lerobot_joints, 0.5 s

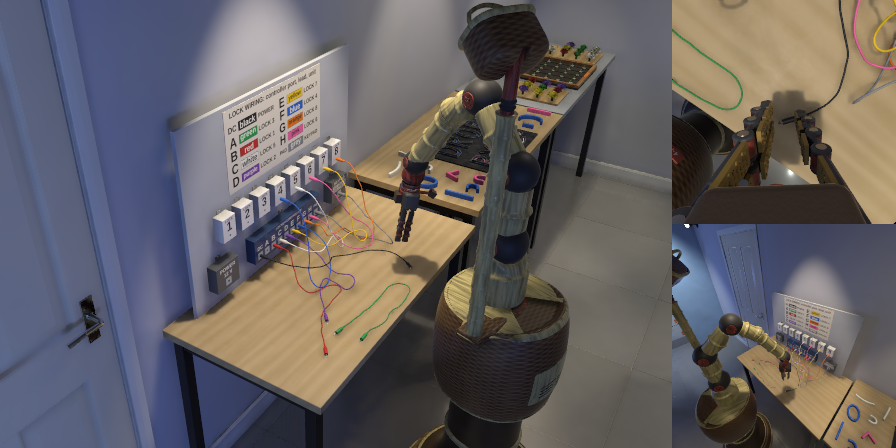R joints 11 0 38 108 12 32 -77, 481 -59 153, 7 10 -99, 83 -56 0, 26. Torso joints 240. Base. Camera -832 1452 1453, 62 -57 -54, -67 -74 1
{"j1.pos": 11.4, "j2.pos": -0.1, "j3.pos": 37.8, "j4.pos": 107.8, "j5.pos": 11.9, "j6.pos": 32.2, "j7.pos": -77.1, "grip.pos": 19, "t1.pos": 240.3, "forward.pos": 0.0, "left.pos": 0.0, "turn_left.pos": 0.0}

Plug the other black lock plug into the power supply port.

{"j1.pos": 14.4, "j2.pos": -0.5, "j3.pos": 37.9, "j4.pos": 108.1, "j5.pos": 11.1, "j6.pos": 33.1, "j7.pos": -81.9, "grip.pos": 19, "t1.pos": 240.3, "forward.pos": 0.0, "left.pos": 0.0, "turn_left.pos": 0.0}
